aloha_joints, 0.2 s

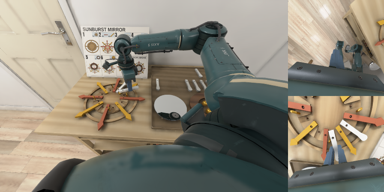R joints 105 50 -103 107 -82 86 -17, 445 -221 856, 0 0 -100, 95 -31 0, 13. L joints 135 63 -109 125 -61 96 -122, 328 247 975, -1 -1 -100, -3 -100 1, 0. Torso joints 259. Base. Head -37 46. Camera 93 -49 1188, 56 -42 -72, -61 -80 0
[2.349, 1.102, -1.904, 2.174, -1.064, 1.684, -2.122, 0.00, 1.827, 0.876, -1.800, 1.862, -1.423, 1.498, -0.296, 0.12, 0.259, 0.000, 0.000, 0.000, -0.650, 0.799]

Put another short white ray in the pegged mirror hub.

[2.349, 1.102, -1.904, 2.174, -1.064, 1.684, -2.123, 0.00, 1.796, 0.873, -1.811, 1.863, -1.452, 1.469, -0.291, 0.00, 0.259, 0.000, 0.000, 0.000, -0.650, 0.799]
